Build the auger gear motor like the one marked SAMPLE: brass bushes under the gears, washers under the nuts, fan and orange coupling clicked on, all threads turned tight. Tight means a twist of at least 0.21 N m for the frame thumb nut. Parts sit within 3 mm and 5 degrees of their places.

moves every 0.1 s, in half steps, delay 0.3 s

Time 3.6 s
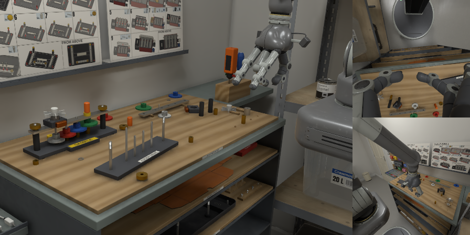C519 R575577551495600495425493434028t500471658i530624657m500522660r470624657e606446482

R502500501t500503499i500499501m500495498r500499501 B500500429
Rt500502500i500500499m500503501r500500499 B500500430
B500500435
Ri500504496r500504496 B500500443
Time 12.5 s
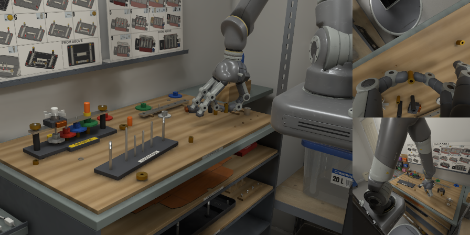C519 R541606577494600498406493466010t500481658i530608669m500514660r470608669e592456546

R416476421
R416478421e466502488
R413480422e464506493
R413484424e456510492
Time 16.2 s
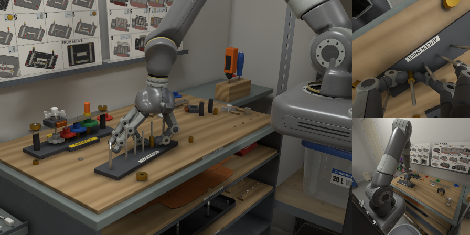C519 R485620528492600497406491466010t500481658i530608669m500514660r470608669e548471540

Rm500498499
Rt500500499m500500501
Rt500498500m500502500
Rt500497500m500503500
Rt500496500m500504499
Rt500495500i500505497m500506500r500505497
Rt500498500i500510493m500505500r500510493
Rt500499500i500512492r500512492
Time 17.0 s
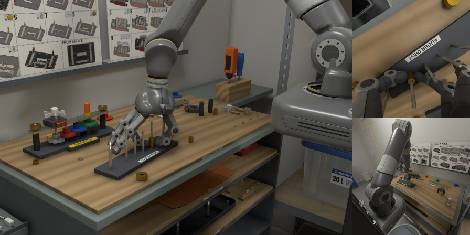C519 R485620528492600497406491466015t500479658i530608669m500517660r470608669e548471540

Ri500510492r500510492
Ri500507495r500507495
R500494500i500503497r500503497
R500480500i500504496r500504496
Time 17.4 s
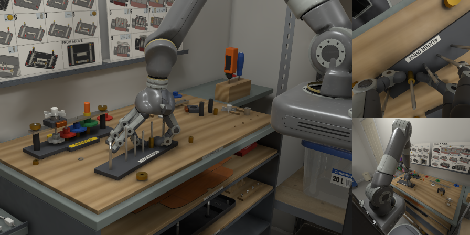C519 R485620528492600497406491466023t500476658i530620662m500522660r470620662e548471540

R502464501
R502450501
R500440500
R500438500
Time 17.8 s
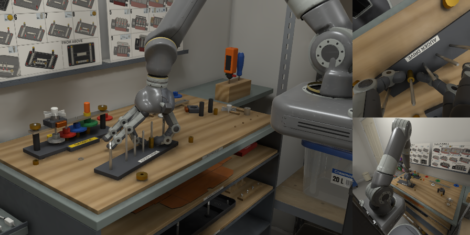C519 R485618528492600497406491466023t500475658i530623658m500522660r470623658e549470540

R510440508500506500500
R526444520500516500500
R550460536501536498500
R573486553499558497500
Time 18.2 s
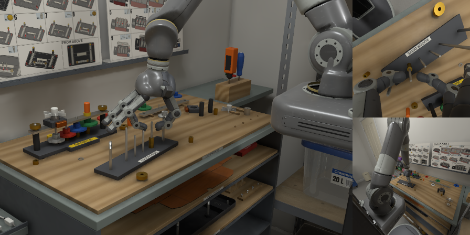C519 R486604528491600497406491466023t500475658i530625657m500522660r470625657e560462537

R585514562498570499500
R585536566500574500500
R576552558501570498500
R559562544499558497500
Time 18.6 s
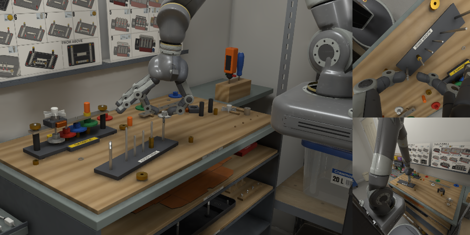C519 R496597535491600500401491492023t500476658i530625657m500522660r470625657e569456532

R539558527501540498500
R521544513501520498500
R507524503501508498500
Re493504506
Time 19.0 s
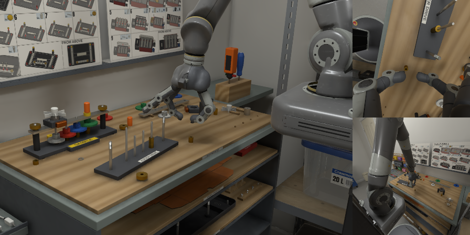C519 R513608548493600503410492543023t500476658i530625657m500522660r470625657e570456533

hold
R500500500
hold
hold
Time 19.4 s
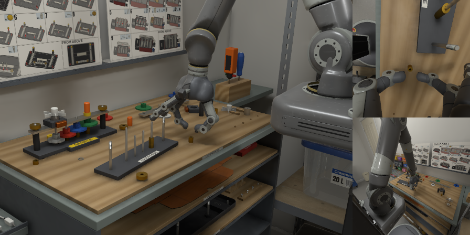C519 R515614549494600504415493552023t500476658i530625657m500522660r470625657e565459535

R499512502
R499526502
R498536499501500503500
R498536499
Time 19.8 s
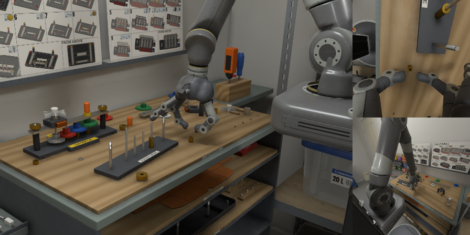C519 R515615550494600504415493552023t500476658i530625657m500522660r470625657e564459536

R502530501
R502522501
R500510500
hold
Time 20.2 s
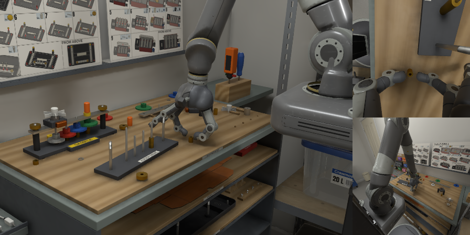C519 R515621550493600504415492552023t500476658i530625657m500522660r470625657e559462537

Rt500500501
hold
Rt500503501m500495500
Rt500504501
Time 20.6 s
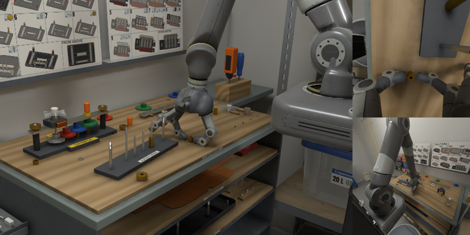C519 R515624550493600504415492552023t500476657i530625657m500522660r470625657e557464538

Rt500504501m500495500
Rt500504500m500494499
hold
Rt500504500m500495500
Rt500499500m500499500
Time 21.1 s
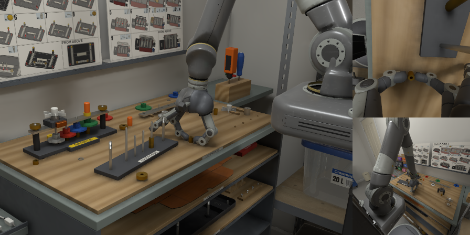C519 R515624549493600504415492552015t500479658i530625657m500517660r470625657e557464538

Rt500501499i500495505m500497498r500495505
Ri500493506r500493506
R499496502t500503499i500493506m500496498r500493506
R499486502i500494505m500497499r500494505
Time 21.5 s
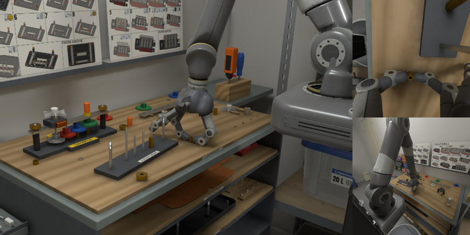C519 R515624549493600504415492552011t500480658i530625657m500514661r470625657e557464538

R500480500i500493505r500493505
R501476498i500495504r500495504
R497464497
R492450492i500497502r500497502
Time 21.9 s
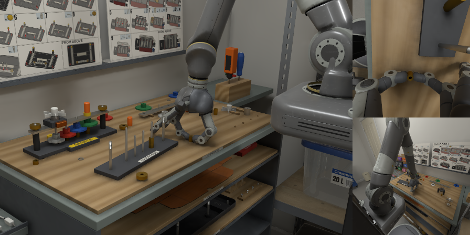C519 R515622550493600504415492552010t500480657i530617664m500514660r470617664e559462537

R477434477i500499500r500499500
R460422461
R443428446i500498501r500498501
R428442433
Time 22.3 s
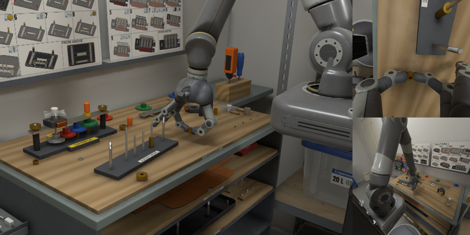C519 R514613548493600505415491552010t500480657i530611668m500514660r470611668e567457533

R421462425
R417476419
R417492418e448522494
R418506422
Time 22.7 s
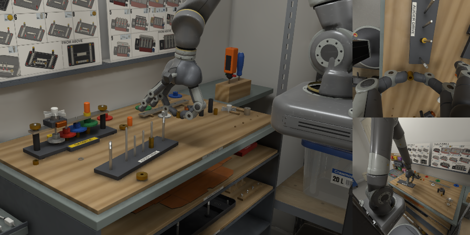C519 R503599538493600505415491552010t500480657i530610668m500514660r470610668e569454526

R428520433
R443528444
R463526463
R481520483
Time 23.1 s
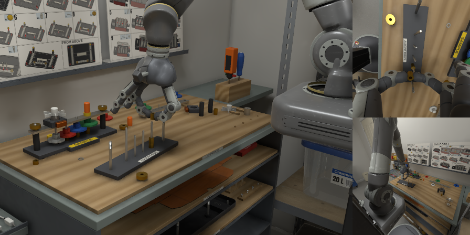C519 R484597520494600505415492552010t500480657i530609669m500514660r470609669e558458523

R493510495
hold
hold
hold
